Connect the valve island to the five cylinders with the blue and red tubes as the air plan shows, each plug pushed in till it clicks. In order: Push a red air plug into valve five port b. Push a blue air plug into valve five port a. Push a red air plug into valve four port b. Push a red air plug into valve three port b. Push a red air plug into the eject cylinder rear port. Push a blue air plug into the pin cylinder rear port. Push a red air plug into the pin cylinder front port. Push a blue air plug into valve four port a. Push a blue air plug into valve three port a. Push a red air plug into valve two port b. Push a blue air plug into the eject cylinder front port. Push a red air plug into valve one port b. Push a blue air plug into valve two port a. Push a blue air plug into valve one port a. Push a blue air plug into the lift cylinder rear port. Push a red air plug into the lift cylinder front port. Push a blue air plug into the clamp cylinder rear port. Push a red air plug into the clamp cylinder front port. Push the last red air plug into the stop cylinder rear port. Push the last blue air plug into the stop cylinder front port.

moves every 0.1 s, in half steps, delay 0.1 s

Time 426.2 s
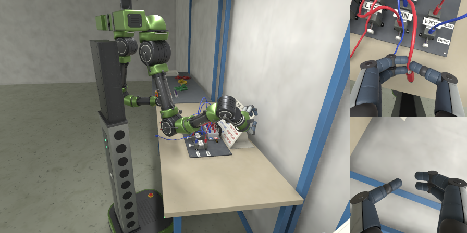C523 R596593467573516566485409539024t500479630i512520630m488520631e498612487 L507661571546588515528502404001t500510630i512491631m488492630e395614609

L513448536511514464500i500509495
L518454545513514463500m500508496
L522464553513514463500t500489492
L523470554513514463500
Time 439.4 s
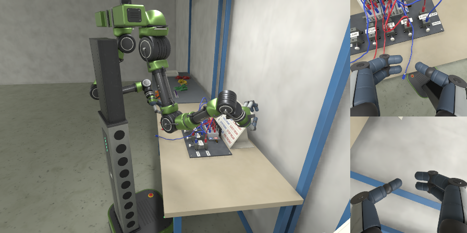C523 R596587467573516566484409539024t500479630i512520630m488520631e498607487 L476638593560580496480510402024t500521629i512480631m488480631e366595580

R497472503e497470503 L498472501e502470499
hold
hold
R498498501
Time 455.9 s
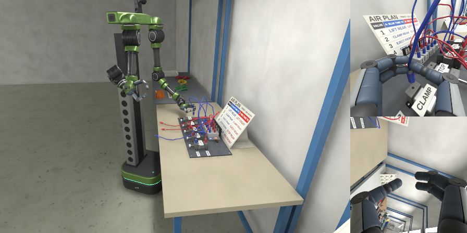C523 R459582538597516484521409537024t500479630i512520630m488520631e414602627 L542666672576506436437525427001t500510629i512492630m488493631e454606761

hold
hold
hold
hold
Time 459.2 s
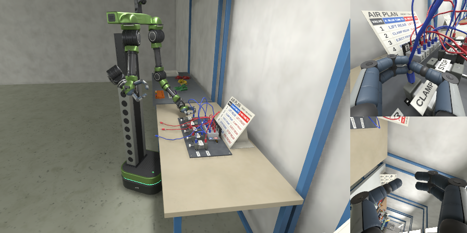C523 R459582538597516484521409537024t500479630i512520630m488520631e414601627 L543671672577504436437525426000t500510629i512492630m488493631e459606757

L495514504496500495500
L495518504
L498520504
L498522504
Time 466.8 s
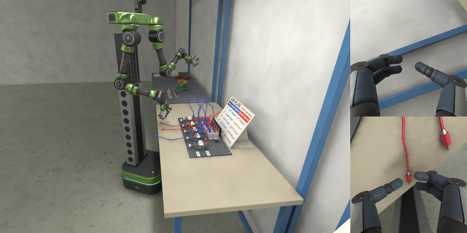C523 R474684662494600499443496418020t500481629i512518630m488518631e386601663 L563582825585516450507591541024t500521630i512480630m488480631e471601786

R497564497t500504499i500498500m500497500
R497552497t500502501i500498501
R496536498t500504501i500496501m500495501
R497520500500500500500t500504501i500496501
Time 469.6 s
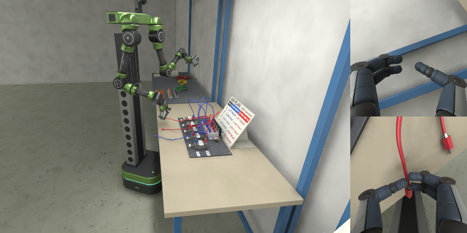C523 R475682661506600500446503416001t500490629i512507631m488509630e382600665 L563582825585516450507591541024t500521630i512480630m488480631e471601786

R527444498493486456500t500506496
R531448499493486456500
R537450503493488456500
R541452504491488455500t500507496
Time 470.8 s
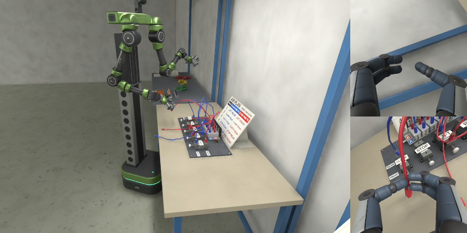C523 R498657666578563496479519404001t500490629i512507630m488509630e372595665 L563582825585516450507591541024t500521630i512480630m488480631e471601786

R563504517482490458500
R569518512480490459500
R573534508477492461500
R572540504474492464500
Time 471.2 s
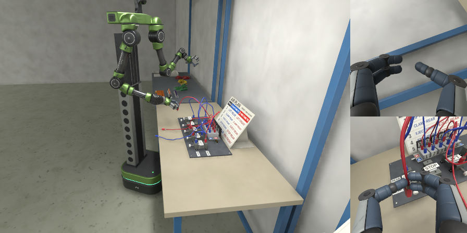C523 R510657669591540495489513401001t500490629i512507630m488509630e379599660 L563582825585516450507591541024t500521630i512480630m488480631e471601786

R564542500477494470500
R551536498479494476500
R536526498484496482500t500507496
R523516499490498488500
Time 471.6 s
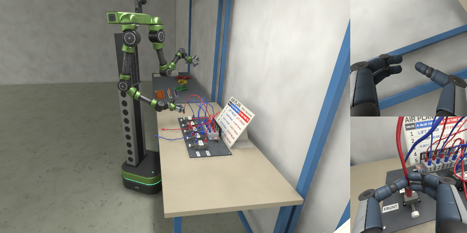C523 R522663670598521495495501400001t500490629i512507630m488509630e395604658 L563582825585516450507591541024t500521630i512480630m488480631e471601786

R511508501493498492500
R506504500
hold
hold
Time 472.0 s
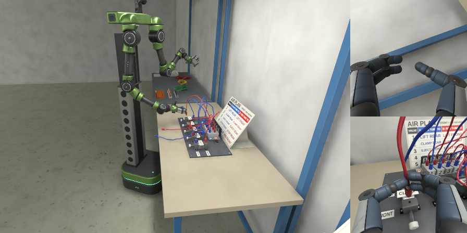C523 R526666670599515495496496400001t500490629i512507630m488509630e400605658 L563582825585516450507591541024t500521630i512480630m488480631e471601786

hold
hold
R496510498498500507500
R496520498496500511500
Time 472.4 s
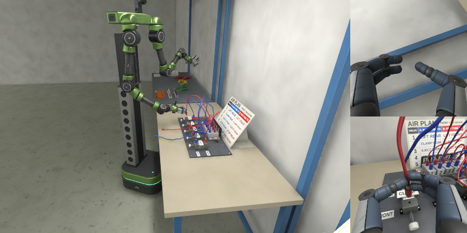C523 R526666670599515495496495400001t500490629i512507630m488509630e401605658 L563582825585516450507591541024t500521630i512480630m488480631e471601786

R496520498498500510500
R497514500
R499512498
R499512498
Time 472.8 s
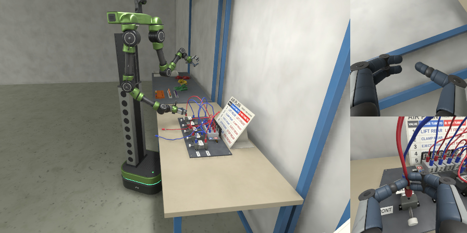C523 R526669670598520495496494400001t500490629i512507630m488509630e401605658 L563582825585516450507591541024t500521630i512480630m488480631e471601786

R497514497
R496514498
hold
R497504500
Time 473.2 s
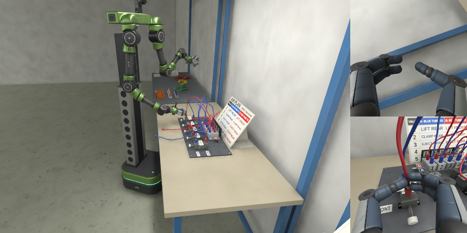C523 R526671670598520495496494400001t500490629i512507630m488509630e403605658 L563582825585516450507591541024t500521630i512480630m488480631e471601786

Rt500508495i500493496m500495497
Rt500510494i500492496m500494497
Rt500511493i500491495m500493496
Rt500512492i500490495m500492496
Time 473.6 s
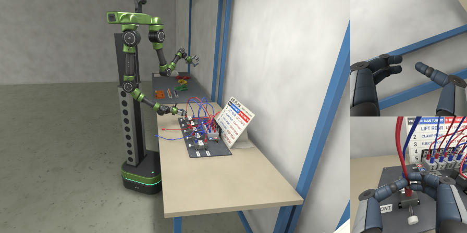C523 R526672670598520495496494400000t500490629i512507630m488509630e403606658 L563582825585516450507591541024t500521630i512480630m488480631e471601786

R499504498t500513491i500489494m500491495
R499508498500500503500m500490495
R499514498
R497518497
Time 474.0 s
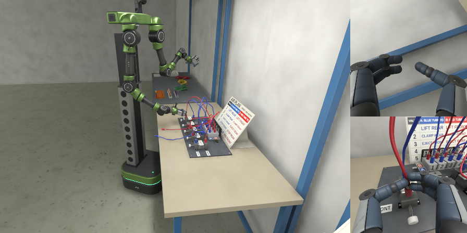C523 R526672670598520495496494400000t500491628i512506630m488508630e404606658 L563582825585516450507591541024t500521630i512480630m488480631e471601786

R497520497i500489494
R496524498
R494526500
hold
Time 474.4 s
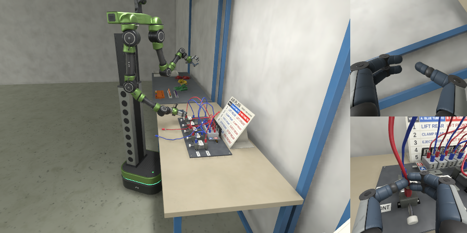C523 R526674670598521495496494400000t500491628i512506630m488508630e405606658 L563582825585516450507591541024t500521630i512480630m488480631e471601786

R493514498
R493506498
R493498498
R496492498
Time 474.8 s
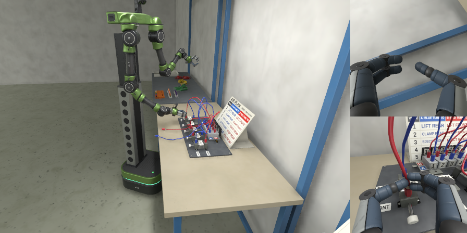C523 R526674670598521495496494400000t500491628i512506630m488508630e406606658 L562582825585516450507591541024t500521630i512480630m488480631e471601786

R496488498t500513491
hold
Rt500510494i500492496m500494496
R497492500t500511493i500491495m500493495
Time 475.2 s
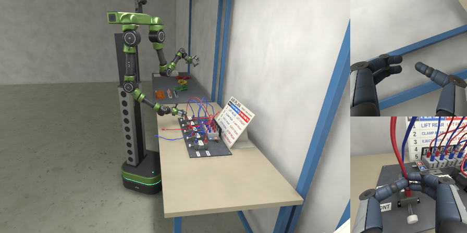C523 R526674670597522495496494400000t500491628i512506630m488507630e404606658 L563582825585516450507591541024t500521630i512480630m488480631e471602786

Rt500512492i500490495m500492495
Rt500513491i500489494m500491495
hold
hold
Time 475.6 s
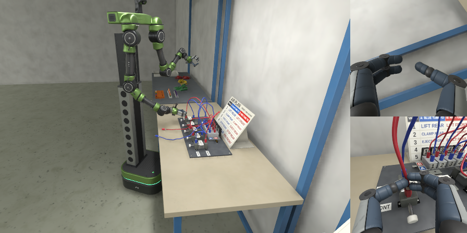C523 R526673670598521495496494400000t500491628i512506630m488507630e404606658 L563582825585516450507591541024t500521630i512480630m488480631e471601786

hold
R493498498m500491494
R489500499t500510493i500493496m500494496
R486500499t500501498i500502499m500502499
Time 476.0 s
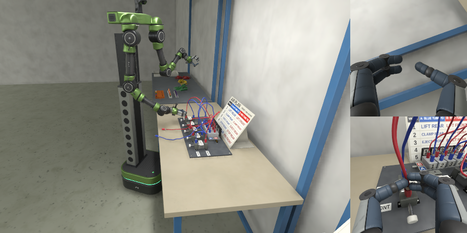C523 R526673670598521495496494400000t500491628i512506630m488507630e404606658 L563582825585516450507591541024t500521630i512480630m488480631e471601786

R484498500t500493500i500509500m500508500
R474494501t500491501i500511501m500509501
R463492500500500503500t500495501i500506500m500505501
R453486501503498510500t500493501i500508501m500507501
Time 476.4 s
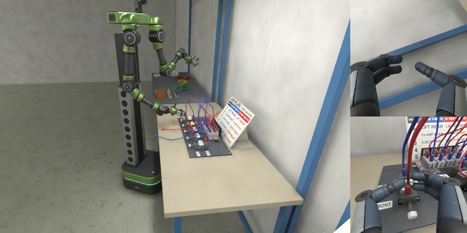C523 R523673670598521495496494400013t500484629i512514630m488514630e402605658 L563582825585516450507591541024t500521630i512480630m488480631e471601786

R451474498509496516500i500505500
R448466498511494525500
R448460495512494529500
R448456492510496533500
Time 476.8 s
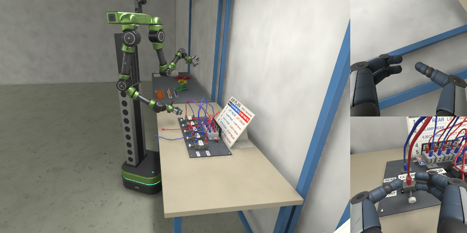C523 R514668670595532499500498400024t500479630i512520631m488519631e391603659 L563582825585516450507591541024t500521630i512480630m488480631e471601786

R449456486509498538500
R448460479506498540500
R450466469504500541500
R452474462502502543500
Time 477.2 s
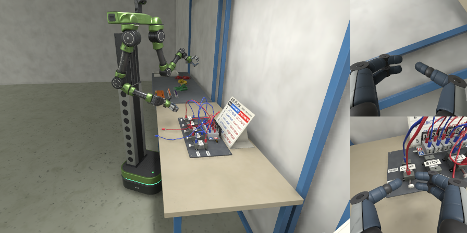C523 R505661668585553503501503400024t500479630i512520631m488520631e381599664 L563582825585516450507591541024t500521630i512480630m488480631e471601786

R455482457501504544500
R460492450499504545500
R465504443497504545500
R466514439497504545500
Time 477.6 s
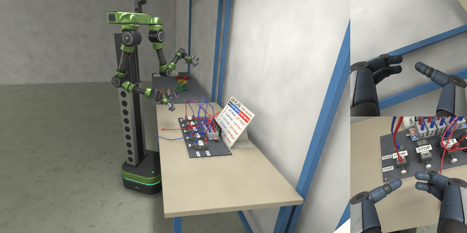C523 R496659660567574502499504400024t500479630i512520631m488520631e379598670 L563582825585516450507591541024t500521630i512480630m488480631e471601786

R468520435498506544500
R467526434499506545500
R467530431499506545500
R465534432499504545500
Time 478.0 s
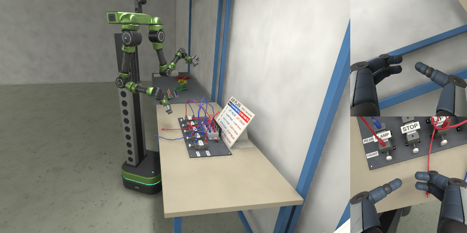C523 R490663649545589499495502400024t500479630i512520631m488520631e387601672 L563582825585516450507591541024t500521630i512480630m488480631e471601786

R467540434499504545500
R469546440498504544500
R474550448498504544500
R480550462500504540500
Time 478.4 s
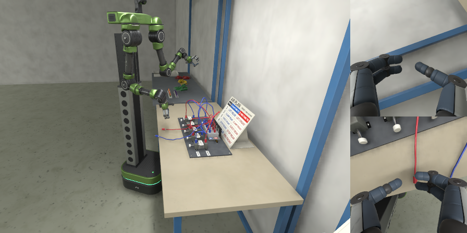C523 R483671637519598498492499400024t500479630i512520631m488520631e399604669 L563582825585516450507591541024t500521630i512480630m488480631e471601786

R488548474500504537500
R494540487501502528500
R498530494500502521500
R497516497
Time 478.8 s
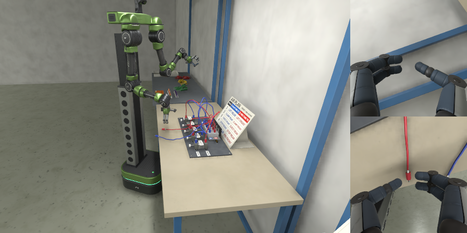C523 R481679633498600498490497401024t500479630i512520631m488520631e408606662 L563582825585516450507591541024t500521630i512480630m488480631e471601786

hold
R497502500
R497500500500500500500
hold
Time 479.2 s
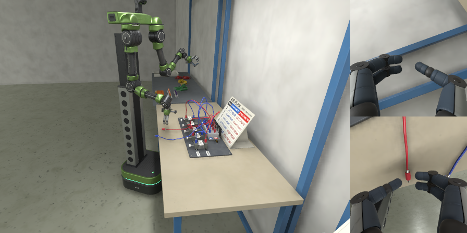C523 R481681633494600497490497401024t500479630i512520631m488520631e410606661 L563582825585516450507591541024t500521630i512480630m488480631e471601786

R499504498t500504500i500496500m500496500
R500524500500500503500t500502499i500498499m500498499
R500548500500500506500t500503500i500497500m500497500
R498564501498498507500t500503499i500498499m500498499
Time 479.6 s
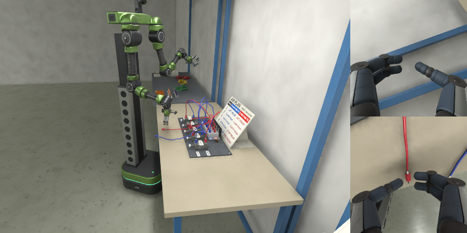C523 R481683633493600497490497401020t500481629i512518630m488518631e411606660 L563582825585516450507591541024t500521630i512480630m488480631e471601786

R498566501498498507500t500501500i500499500m500499500
R498560501t500502499i500498499m500498499
R497550500t500503500i500497500m500496500
R497534500t500504501i500496501m500495501
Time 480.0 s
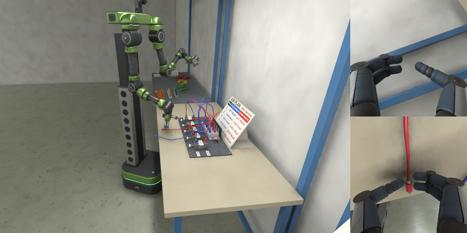C523 R481695633489599496491495401016t500483629i512516630m488516630e415606658 L563582825585516450507591541024t500521630i512480630m488480631e471601786

R497520500t500504501i500496501m500496501
Rt500504500i500496500m500495500
Rt500504501i500495500m500494500
Rt500504501i500495500
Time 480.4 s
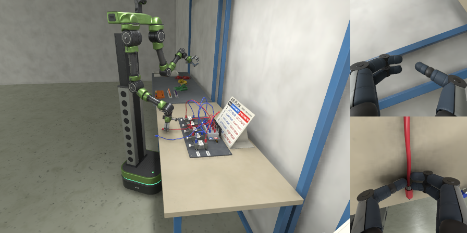C523 R481698634489599496491495401005t500489628i512512630m488510631e417606657 L563582826585516450507591541024t500521630i512480630m488480631e471601786

Ri500495500m500500499
Rt500499501i500494500
Rt500501500i500499499m500498499
Rt500503498i500497498m500494498
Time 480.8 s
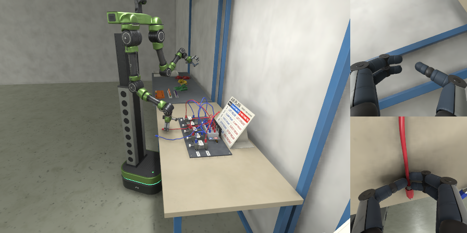C523 R481697633490599496491496401004t500489629i512509631m488511631e417606657 L563582825585516450507591541024t500521630i512480630m488480631e471601786

R497504497t500506497i500496497m500493497
R497494497t500508496i500494497m500492497
R497480497i500494497m500493497
R496458498
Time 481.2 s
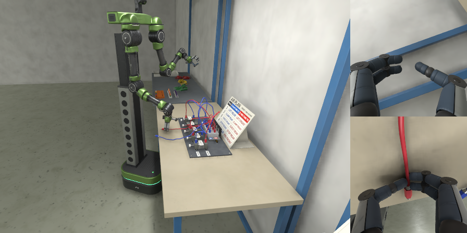C523 R481697633489599496491495401002t500489629i512509631m488508631e417606657 L563582825585516450507591541024t500521630i512480630m488480631e471602786

R497444500t500506497i500495498m500494497
R497454500t500504498i500497498m500496498
hold
Rt500503498i500497498m500497498
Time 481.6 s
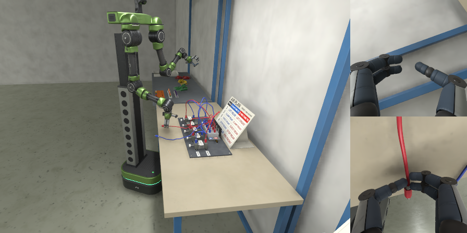C523 R481689633490599496491495401002t500489629i512509631m488508631e414606658 L563582825585516450507591541024t500521630i512480630m488480631e471601786

hold
hold
R499496498
R502478496499500490500t500506497i500495497m500495497
